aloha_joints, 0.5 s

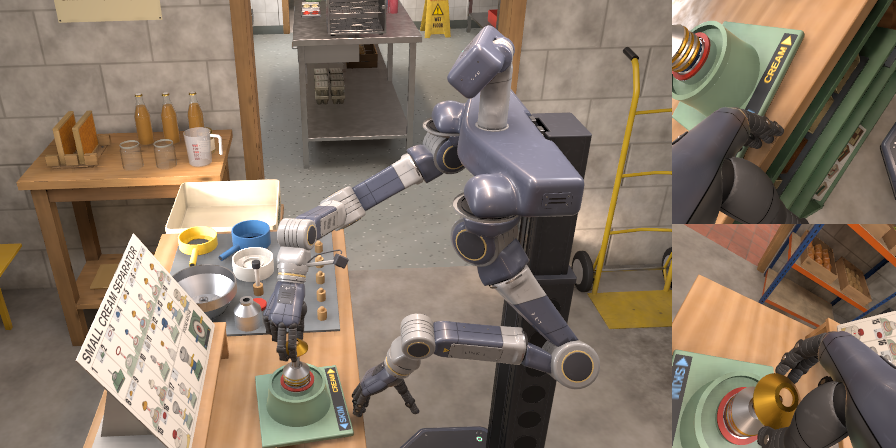R joints -12 64 -59 66 60 -67 -9, 462 214 179, -2 1 -100, 27 96 0, 53, tips 15 12 125, 24 80 125, 6 81 125, -10 40 64, -21 39 58. L joints -40 -39 47 126 37 -75 -21, 264 256 38, -23 7 -97, -89 39 23, 96, tips 15 12 123, 21 -106 124, 4 -106 125, -13 -107 122, -28 -104 102. Torso joints 619. Base. Camera 380 1322 1093, -1 -87 -49, -100 2 -2
[-0.698, -0.676, 0.823, 2.197, 0.650, -1.307, -0.359, 1.00, 0.015, 0.012, 0.123, 0.021, -0.106, 0.124, 0.004, -0.106, 0.125, -0.013, -0.107, 0.122, -0.028, -0.104, 0.102, -0.207, 1.122, -1.031, 1.150, 1.040, -1.177, -0.153, 0.56, 0.015, 0.012, 0.125, 0.024, 0.080, 0.125, 0.006, 0.081, 0.125, -0.010, 0.040, 0.064, -0.021, 0.039, 0.058, 0.619, 0.000, 0.000, 0.000]

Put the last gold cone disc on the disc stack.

[-0.698, -0.676, 0.823, 2.197, 0.650, -1.307, -0.359, 1.00, 0.015, 0.012, 0.123, 0.021, -0.106, 0.124, 0.004, -0.106, 0.125, -0.013, -0.107, 0.122, -0.028, -0.104, 0.102, -0.215, 1.042, -1.042, 1.098, 1.017, -1.097, -0.207, 0.52, 0.015, 0.015, 0.125, 0.024, 0.080, 0.125, 0.006, 0.079, 0.125, -0.010, 0.040, 0.064, -0.021, 0.039, 0.058, 0.619, 0.000, 0.000, 0.000]
